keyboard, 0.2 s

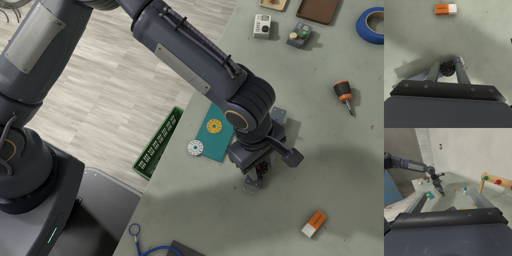R -243 340 -178, 83 15 54, 55 -3 -83, 110. L 98 618 144, 20 95 -26, -79 0 -61, 39. Camera 677, -9 93 37, 100 9 0

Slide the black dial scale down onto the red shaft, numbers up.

L> f5 w1 x4
